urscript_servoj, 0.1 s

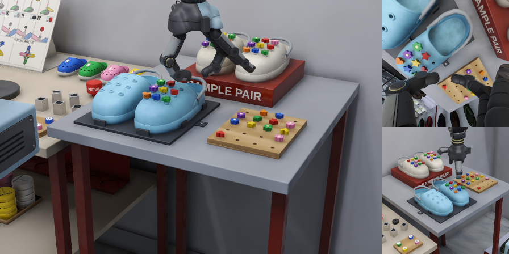R joints 1 35 -19 107 15 37 17, 689 -183 956, 4 -4 -100, 70 -71 6, 25, tips 0 -25 159, 30 122 159, 0 23 160, -30 122 159. Torso joints 531. Camera -504 -618 1386, 86 32 -40, 36 -93 1
servoj([0.0164, 0.6170, -0.3318, 1.8611, 0.2680, 0.6526, 0.2977])
rq_move(214)
set_thumb([0.000, -0.025, 0.159])
set_index([0.030, 0.122, 0.159])
set_middle([0.000, 0.023, 0.160])
set_ring([-0.030, 0.122, 0.159])
set_torso([0.531])

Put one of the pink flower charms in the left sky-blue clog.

servoj([0.0917, 0.6661, -0.3705, 1.8296, 0.3230, 0.6719, 0.3653])
set_index([0.030, 0.125, 0.156])
set_ring([-0.030, 0.125, 0.156])
